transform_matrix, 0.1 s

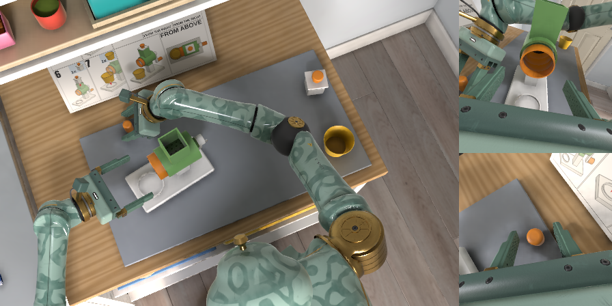R 666 -37 890, 36 53 -77, 83 -56 0, 57. L 504 26 993, -7 -96 -25, -100 7 0, 97. Base. Camera 109 57 2292, 23 -18 -96, -61 -79 0
right matrix: 0.425 0.831 0.358 0.666 0.637 -0.556 0.534 -0.037 0.643 0.001 -0.766 0.890; gripper: 0.057
left matrix: -0.019 -0.997 -0.068 0.504 -0.253 0.071 -0.965 0.026 0.967 -0.001 -0.254 0.993; gripper: 0.097
base: 0.000 0.000 0.000

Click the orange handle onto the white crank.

right matrix: 0.426 0.831 0.359 0.667 0.636 -0.557 0.534 -0.037 0.644 0.001 -0.765 0.890
